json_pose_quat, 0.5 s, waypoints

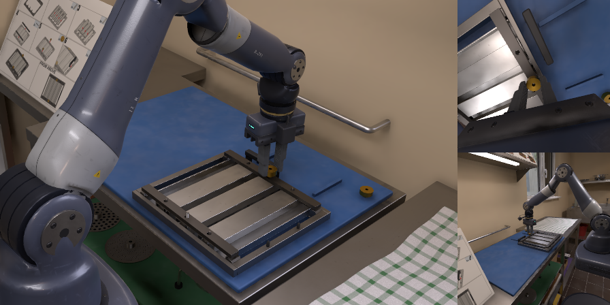R 559 29 69, 0 0 -100, 98 -18 0, 27. Base. Camera -200 -623 694, 60 61 -51, 73 -68 5
{"arm": {"position": [0.559, 0.029, 0.069], "rotation": [0.001, -0.767, -0.641, 0.001], "gripper": 0.027}, "base": [0.000, 0.000, 0.000]}

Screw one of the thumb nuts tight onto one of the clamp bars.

{"arm": {"position": [0.560, 0.030, 0.070], "rotation": [0.001, -0.986, -0.168, 0.001], "gripper": 0.042}}
